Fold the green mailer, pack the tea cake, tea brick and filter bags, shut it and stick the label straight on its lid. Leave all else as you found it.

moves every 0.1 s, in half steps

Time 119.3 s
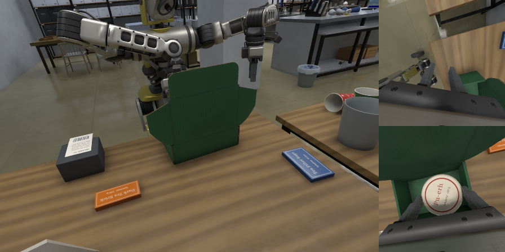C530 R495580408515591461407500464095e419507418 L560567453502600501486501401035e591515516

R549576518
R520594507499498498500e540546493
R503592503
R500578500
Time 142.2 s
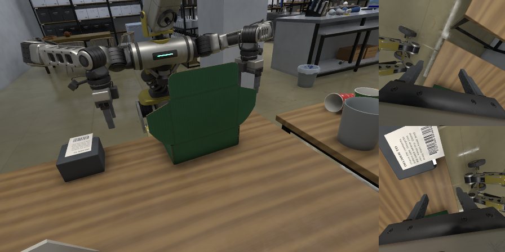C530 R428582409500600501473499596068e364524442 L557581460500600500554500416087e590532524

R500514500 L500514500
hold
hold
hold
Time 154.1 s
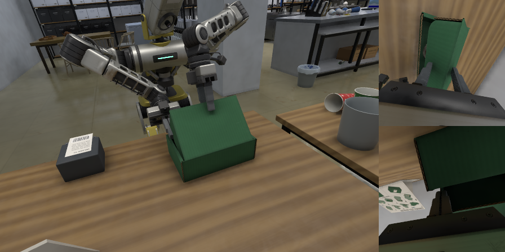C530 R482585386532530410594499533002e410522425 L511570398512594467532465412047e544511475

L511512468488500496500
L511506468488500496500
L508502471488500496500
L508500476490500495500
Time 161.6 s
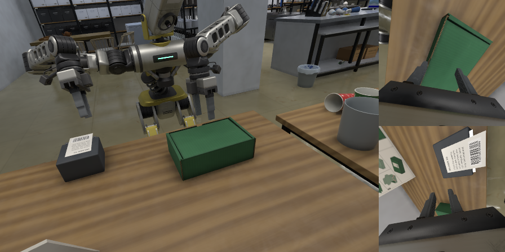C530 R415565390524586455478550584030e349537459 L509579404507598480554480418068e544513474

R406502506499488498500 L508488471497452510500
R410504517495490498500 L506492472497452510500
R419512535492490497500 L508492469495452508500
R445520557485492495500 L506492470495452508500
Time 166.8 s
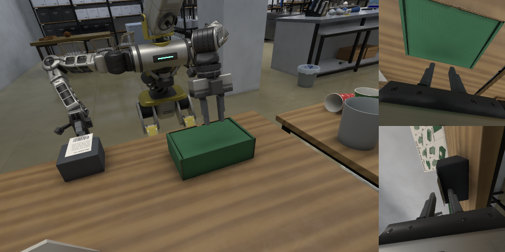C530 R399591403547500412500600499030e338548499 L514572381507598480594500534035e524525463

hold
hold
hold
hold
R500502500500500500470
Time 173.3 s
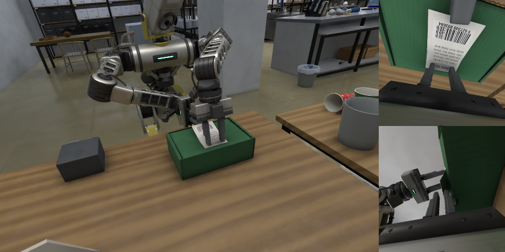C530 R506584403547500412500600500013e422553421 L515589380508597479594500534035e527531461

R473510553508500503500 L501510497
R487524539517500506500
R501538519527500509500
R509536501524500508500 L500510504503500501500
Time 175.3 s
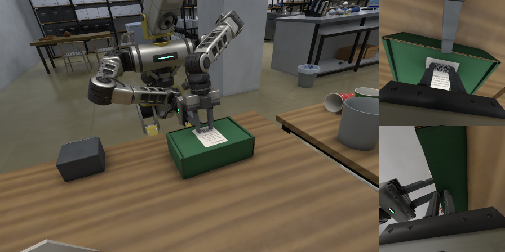C530 R503592411546521414493598520013e421556422 L508590400505599486594500533035e539518469

L498492505
L500470504
L508442503
R499500503 L523432509
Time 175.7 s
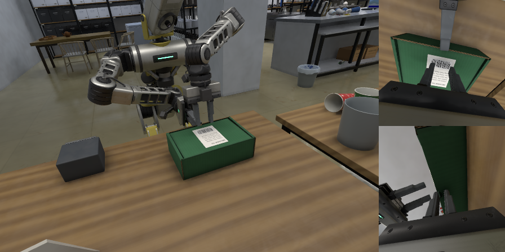C530 R503592411546521414493598520013e421555422 L509582401505599487594500533035e540515470

R492496514 L551440521
R484490525 L575452534
R469474520e486476497 L590458539
R456456508e472446494 L592462540
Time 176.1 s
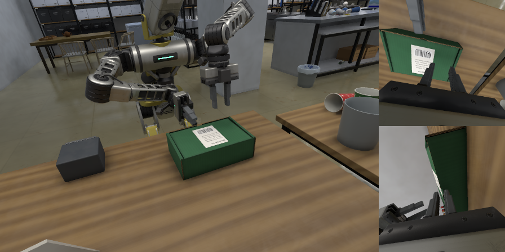C530 R498588414547520414493598519013e420553421 L525571408504599487594500533035e551509479

R444440493e447432496 L588464539
R439430485e430426503 L583466537
R439430480e423422510 L570472531
R444434481e419434518 L554480524
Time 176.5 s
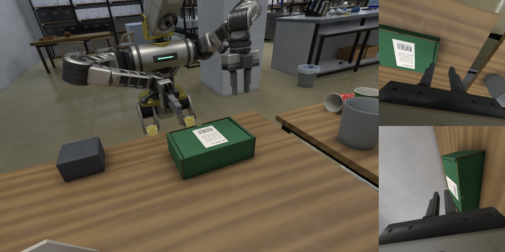C530 R485573412547520414493598519013e406538422 L542564416504599487594501533035e562507490

R451442484 L530488512
R462456489
R478476493
hold
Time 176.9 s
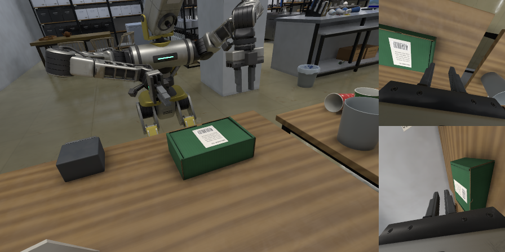C530 R479566410547521414493598520013e393530426 L544563417504599487594500533035e564507492

L500500500
hold
hold
hold
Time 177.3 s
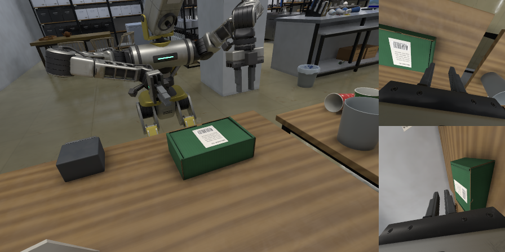C530 R479566410546521414493598519013e393530426 L544563417504599487594500533035e564507492

hold
hold
hold
hold
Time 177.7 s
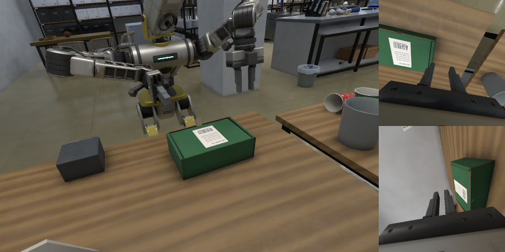C530 R479566410546520414493598519013e393531426 L544563417504599487594500533035e564507492

done
